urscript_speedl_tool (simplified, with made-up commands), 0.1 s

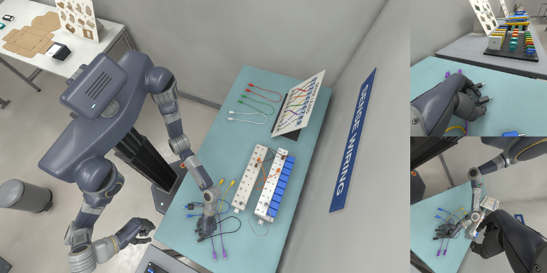R -308 874 39, 55 82 -16, 27 0 96, 14, tips 15 26 124, 15 68 125, 6 43 74, -10 40 66, -22 39 59. L -172 1207 68, -48 87 -14, -27 0 96, 12, tips 15 -28 124, 15 -66 126, 6 -43 74, -10 -40 66, -21 -39 60. Base. Camera 1222, -11 89 44, 99 12 0

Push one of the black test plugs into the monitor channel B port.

right: speedl(in_tool([0.000, 0.000, 0.000, 0.00, 0.00, 0.00]), a=5)
right: rq_move(217)
right: set_thumb([0.000, 0.000, 0.000])
right: set_index([0.000, 0.000, 0.000])
right: set_middle([0.000, 0.000, 0.000])
right: set_ring([0.000, 0.000, 0.000])
right: set_little([0.000, 0.000, 0.000])
left: speedl(in_tool([0.000, 0.000, 0.000, 0.00, 0.00, 0.00]), a=5)
left: rq_move(241)
left: set_thumb([0.005, -0.014, 0.001])
left: set_index([0.006, 0.018, -0.003])
left: set_middle([0.000, 0.000, 0.000])
left: set_ring([0.000, 0.000, 0.000])
left: set_little([0.000, 0.000, 0.000])
set_base([0.000, 0.000, 0.00])
